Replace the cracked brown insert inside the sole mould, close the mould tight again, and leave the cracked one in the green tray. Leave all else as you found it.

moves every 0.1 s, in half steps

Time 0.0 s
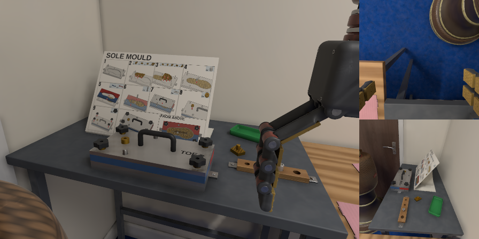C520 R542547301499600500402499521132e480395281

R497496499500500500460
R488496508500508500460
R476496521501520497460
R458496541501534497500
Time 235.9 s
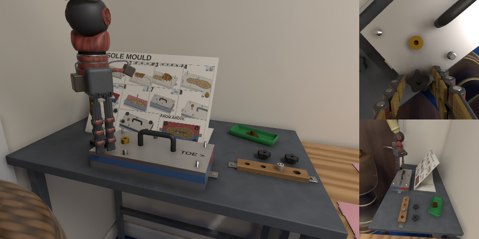C520 R452563374500600500568500427043e445405318

R502498499500436500500
R501496497500476500500
hold
R502496496
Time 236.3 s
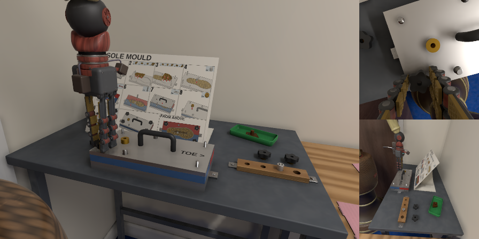C520 R452563374500600500587500450034e445405318

hold
hold
R502496496500546500500
R502496496501590502500
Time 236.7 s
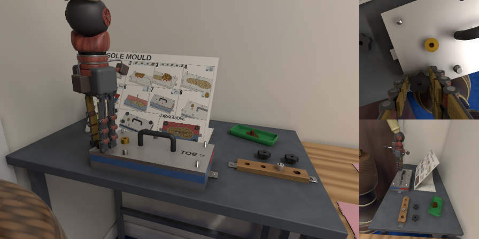C520 R452563374500600500585500447033e445405318

R502496496501606502500
R502496496501606502500
R502496496501606502500
R502496496501606502500
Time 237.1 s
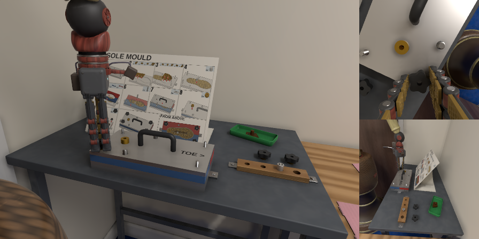C520 R452563374500600500514500401033e445405318

R502496496501606502500
R501496497501606502500
R501496497501606502500
R501496497500606500500
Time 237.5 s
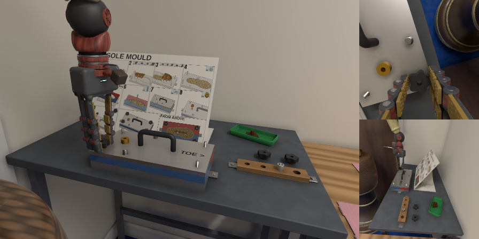C520 R452563374500600500440500420033e445405318

R501496497500606500500
R501496497503606501500
R501496497503604501500
R502496499500604500500
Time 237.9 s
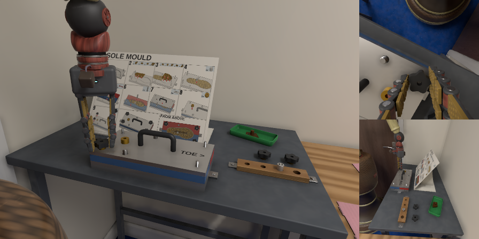C520 R452563374500600500403500477033e445404318

R502496499500604500500
R502496499500604500500
R502496499501606502500
R502496499501606502500
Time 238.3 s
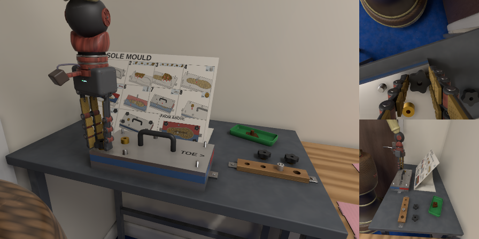C520 R452563373500600499414501552033e445405318

R502496499501604502500
R502496499501604502500
R503496498501606502500
R503496498502604499500
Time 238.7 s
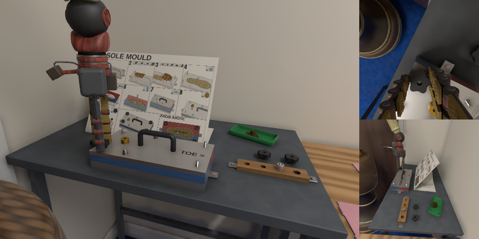C520 R451564374500600499486501599033e445405318

R503496498502592499500
R503496498502580499500
R503496498501576502500
R503496498501570502500
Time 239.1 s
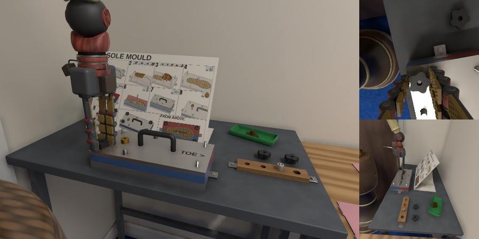C520 R451564374500600499547501588033e445405318

R503496498502544499500
R503496498501518497500
hold
R504496495500502500500
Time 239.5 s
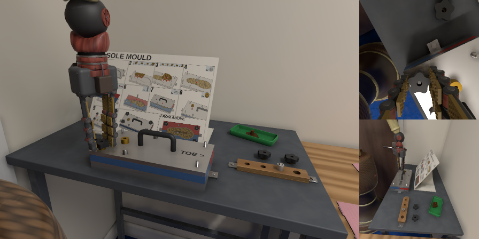C520 R451564374500600500563500578033e445405318

hold
hold
R501496497500500500500
hold
